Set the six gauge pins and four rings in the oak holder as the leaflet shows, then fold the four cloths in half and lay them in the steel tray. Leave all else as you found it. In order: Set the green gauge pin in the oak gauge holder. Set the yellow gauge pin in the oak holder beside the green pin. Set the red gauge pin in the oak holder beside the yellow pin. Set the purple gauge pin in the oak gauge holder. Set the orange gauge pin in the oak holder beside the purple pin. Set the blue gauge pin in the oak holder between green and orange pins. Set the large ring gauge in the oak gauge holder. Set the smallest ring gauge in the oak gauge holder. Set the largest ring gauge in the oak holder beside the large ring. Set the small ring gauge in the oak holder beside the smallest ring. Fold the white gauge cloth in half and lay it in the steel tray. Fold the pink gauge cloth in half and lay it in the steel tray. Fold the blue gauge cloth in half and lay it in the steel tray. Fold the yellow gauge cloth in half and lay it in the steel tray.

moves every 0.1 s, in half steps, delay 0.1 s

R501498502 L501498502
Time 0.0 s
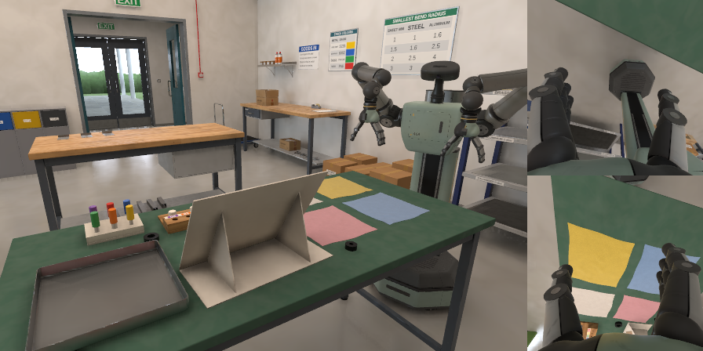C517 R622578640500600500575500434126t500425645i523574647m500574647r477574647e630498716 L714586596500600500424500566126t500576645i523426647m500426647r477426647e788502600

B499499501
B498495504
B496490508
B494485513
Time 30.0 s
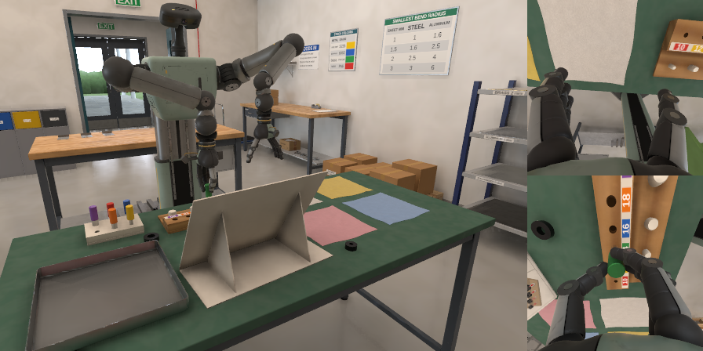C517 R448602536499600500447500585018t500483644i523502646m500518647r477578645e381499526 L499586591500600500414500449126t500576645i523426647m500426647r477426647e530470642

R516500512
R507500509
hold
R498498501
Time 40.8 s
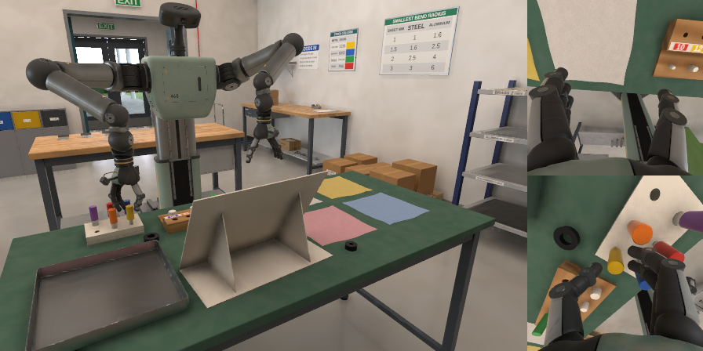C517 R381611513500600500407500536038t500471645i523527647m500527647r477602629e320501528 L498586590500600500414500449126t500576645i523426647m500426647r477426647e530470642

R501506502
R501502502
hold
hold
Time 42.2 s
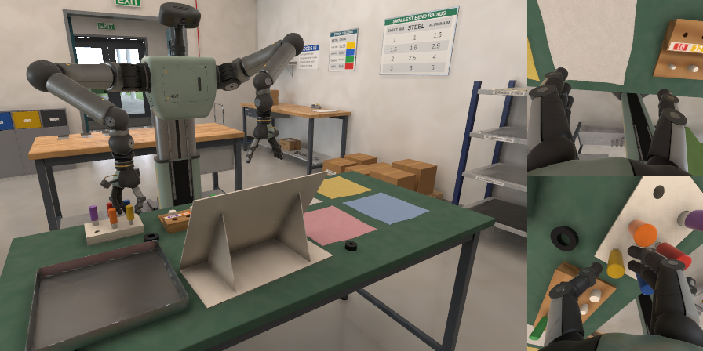C517 R381613513500600500407500536036t500472645i523526647m500526647r477602629e320502527 L498586590500600500414500449126t500576645i523426647m500426647r477426647e530470642

Rt500505500i500495500m500494500
Rt500505500i500495500m500494500
Rt500505500i500495500m500494500
Rt500505500i500495500m500494500
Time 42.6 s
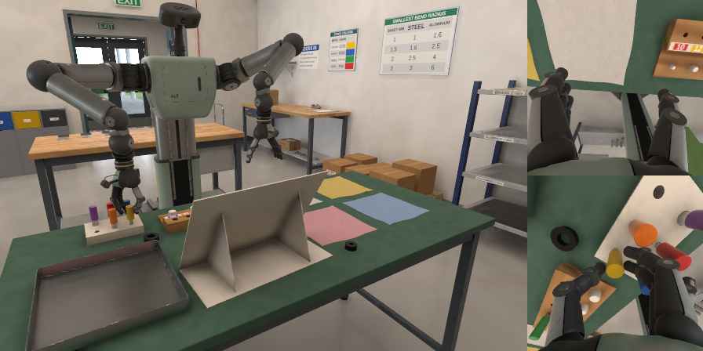C517 R381613513500600500407500536024t500477645i523520647m500519647r477602629e320502527 L498586590500600500414500449126t500576645i523426647m500426647r477426647e530470642

Rt500499500i500495500m500499499
Rt500499500i500495500m500499499
Ri500495500
Ri500495500
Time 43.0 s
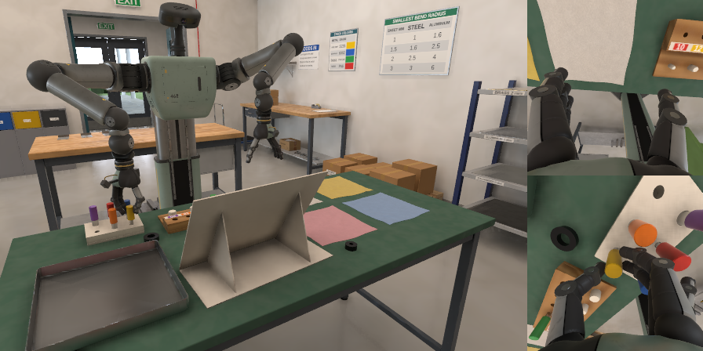C517 R381613513500600500407500536021t500478645i523514647m500517647r477602629e320502527 L498586590500600500414500449126t500576645i523426647m500426647r477426647e530470642

Ri500495500
Ri500495500
Ri500495500
Rt500502499i500499499m500498499
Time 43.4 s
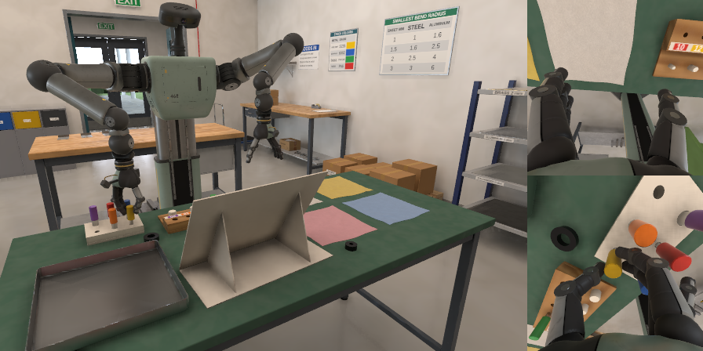C517 R381613513500600500407500536021t500478645i523509647m500517647r477602629e320502527 L498586590500600500414500449126t500576645i523426647m500426647r477426647e530470642

Rt500506498i500498498m500496498r500497502
Rm500496499r500494505
Rr500494505
Ri500499500m500495499r500494504
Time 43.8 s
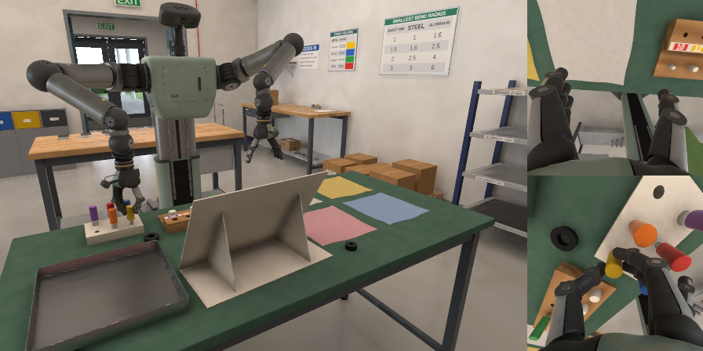C517 R381613513500600500407500536019t500480644i523506645m500517647r477598632e320502527 L498586590500600500414500449126t500576645i523426647m500426647r477426647e530470642

Rt500505499i500498500m500493498r500494505
Rt500506498i500497499r500493504
Rr500493504
Rm500492497r500493504
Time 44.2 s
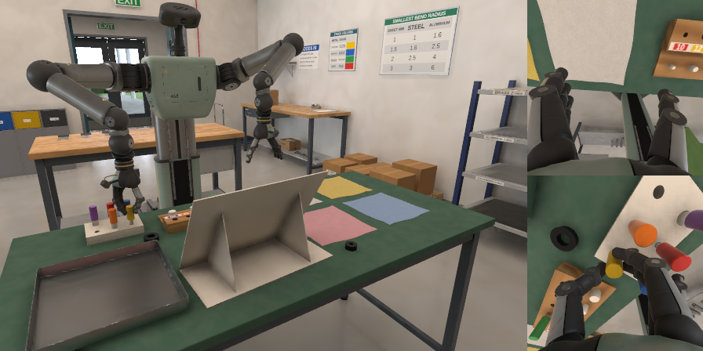C517 R381613513500600500407500536019t500480644i523505645m500517647r477591638e320502527 L498586590500600500414500449126t500576645i523426647m500426647r477426647e530470642

R501496502r500495503
R501494502r500495503
R499490502r500495503
R499484502
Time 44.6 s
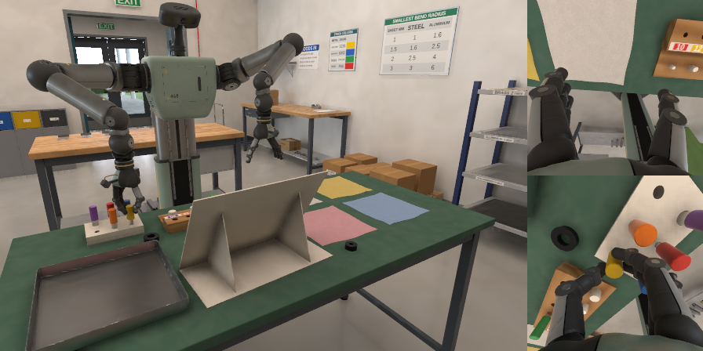C517 R381613513500600500407500536018t500481644i523504645m500517647r477584642e320502527 L498586590500600500414500449126t500576645i523426647m500426647r477426647e530470642

R501480502r500495503
R501478502
R501476502t500507498i500498499m500491497r500497502
R499474502t500508498i500497499m500490497
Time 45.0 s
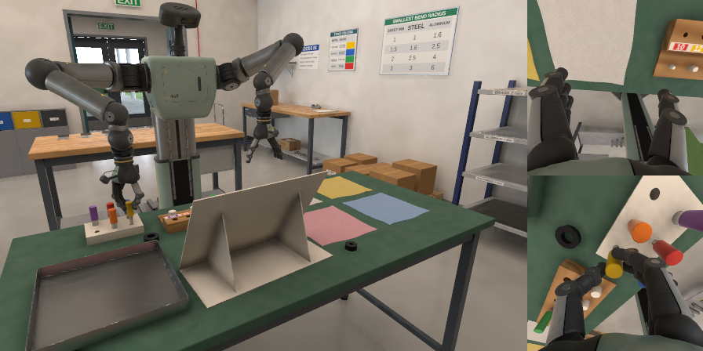C517 R381609513500600500407500536018t500481644i523504645m500517647r477579645e319500528 L498586590500600500414500449126t500576645i523426647m500426647r477426647e530470642

R499476502t500509497m500489496
R501478502i500497499r500499500
R504478505t500509497
R511478509m500488496
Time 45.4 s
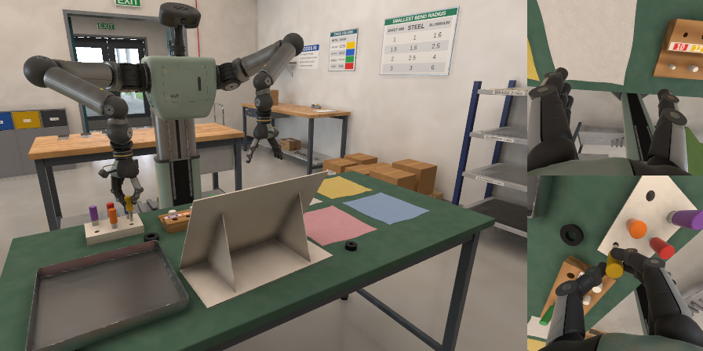C517 R381604513500600500407500536018t500481644i523503645m500517647r477578645e318498529 L498586590500600500414500449126t500576645i523426647m500426647r477426647e530470642

R521480515501502502500
R533480522501506502500
R546482531500506500500e546486485
R556486536500508500500
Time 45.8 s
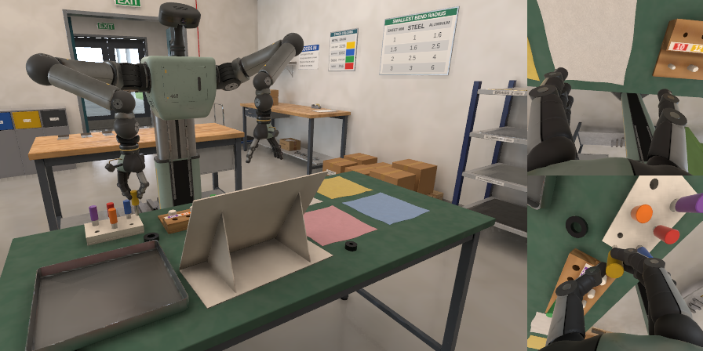C517 R387600516499600500408499539018t500481644i523503644m500517647r477577645e321497527 L498586590500600500414500449126t500576645i523426647m500426647r477426647e530470642

R565492540500510500500
R573496546500510500500
R580498550500510500500
R585498551500512500500
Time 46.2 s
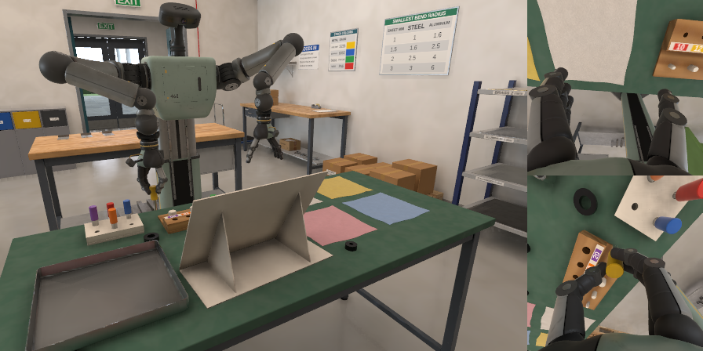C517 R402599525499600500411499545018t500481644i523503644m500517647r477577645e334495524 L498586590500600500414500449126t500576645i523426647m500426647r477426647e530470642

R583498552500514500500e597502491
R585498553500514500500e601502497
R583498552500514500500e599506504
R583498552500514500500
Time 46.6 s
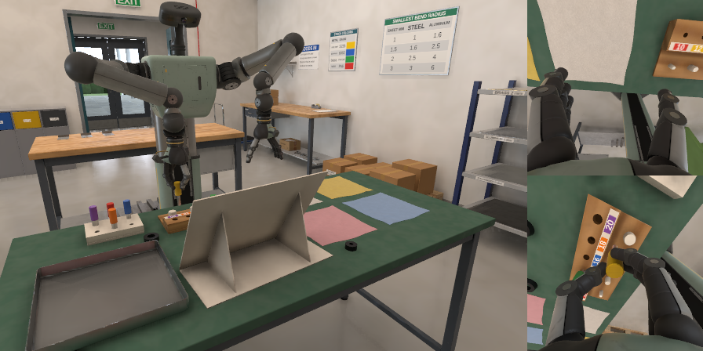C517 R421599536498600500416499554018t500481644i523503644m500517647r477577645e355496521 L498586590500600500414500449126t500576645i523426647m500426647r477426647e530470641

R577498545500516500500e594500515
R568500543500516500500e586486519
R563498539500516500500e577490522
R552498531500516500500
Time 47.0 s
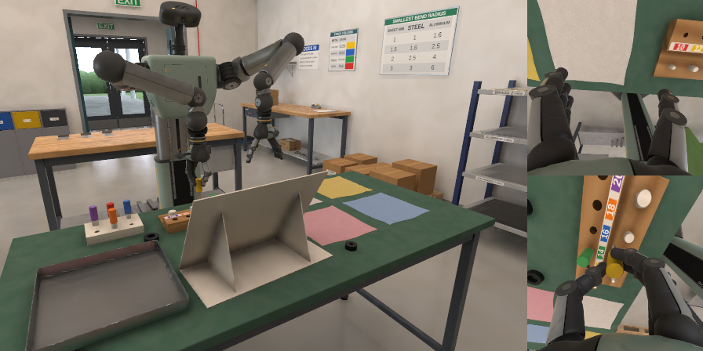C517 R438599546498600499423499564018t500481644i523503644m500517647r477577645e376495524 L499586591500600500414500449126t500576645i523426647m500426647r477426647e530469641

R546498524500516500500
R543498519500514500500
R540502516500514500500
R540502510500514500500
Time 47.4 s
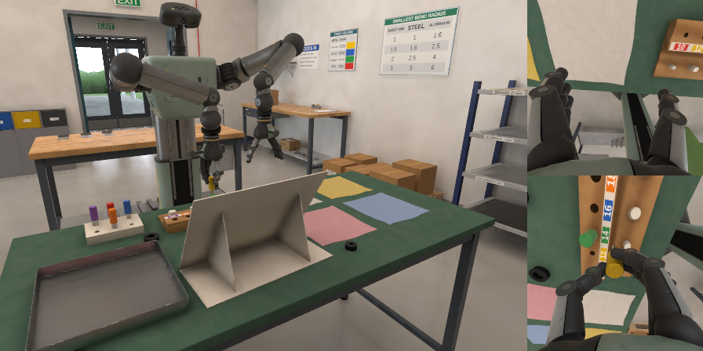C517 R449599551497600500431498572018t500481644i523503644m500517647r477577645e388496529 L499586591500600500414500449126t500576645i523426647m500426647r477426647e530470642

R535502500498514501500
R529504494498514501500e529500515
R521506488500514500500e522494512
R514504484500512500500e520492513
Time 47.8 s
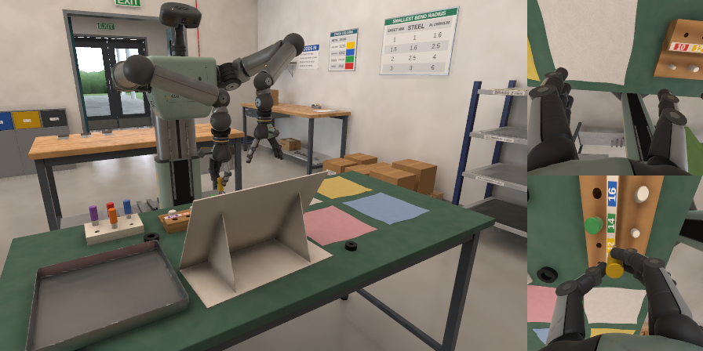C517 R457601550496600500440498580018t500481644i523503644m500517647r477577645e395498532 L499586591500600500414500449126t500576645i523426647m500426647r477426647e530470642

R511504480498510501500e515496508
R511504480499508498500i500499500m500487495e510504506
R509506481499508498500
R506504484500506500500
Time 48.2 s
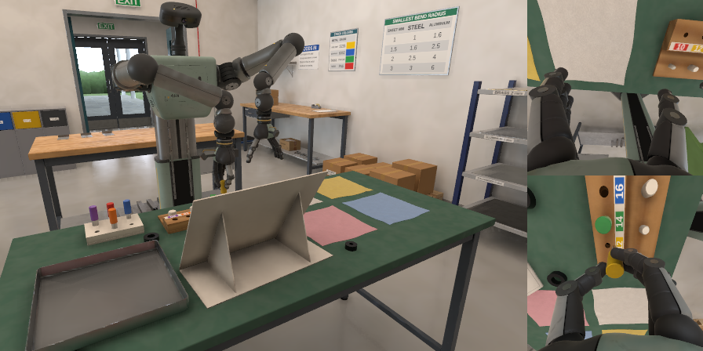C517 R460602546496600500446498584018t500481644i523503645m500517647r477577645e398497534 L499586591500600500414500449126t500576645i523426647m500426647r477426647e530470641

R505502488500504500500
R502502493498504501500
R499500498
R498498501
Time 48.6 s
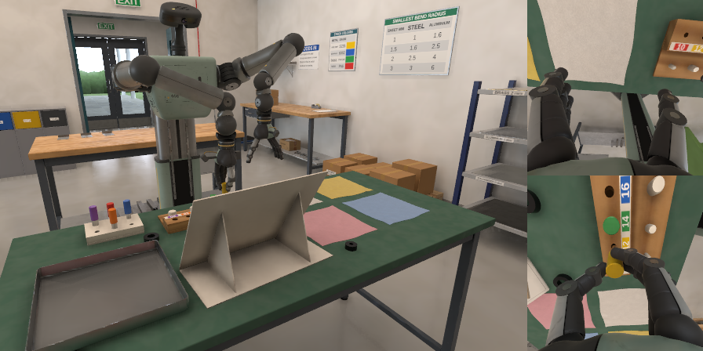C517 R462603543496600499449499586018t500481644i523503645m500517647r477577645e400498535 L499586591500600500414500449126t500576645i523426647m500426647r477426647e530470642

hold
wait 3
R496498499
hold
hold
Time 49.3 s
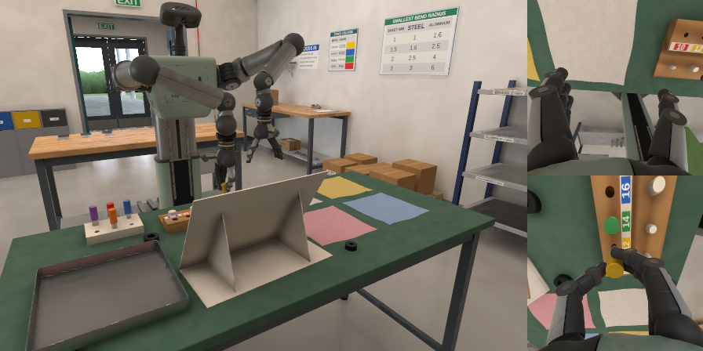C517 R462603543496600499449499586018t500481644i523503645m500517647r477577645e400498535 L499586591500600500414500449126t500576645i523426647m500426647r477426647e530470642

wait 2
R496502501
R498504501
R498506501
R498504501
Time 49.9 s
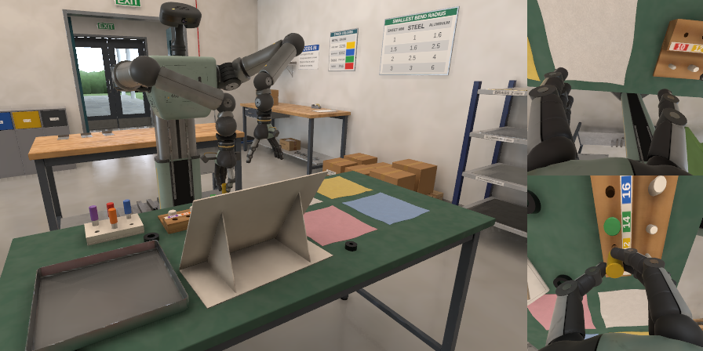C517 R462604543496600499449499586018t500481644i523503645m500517647r477577645e400498535 L499586591500600500414500449126t500576645i523426647m500426647r477426647e530470642

R498502501
hold
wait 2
R496500501
hold
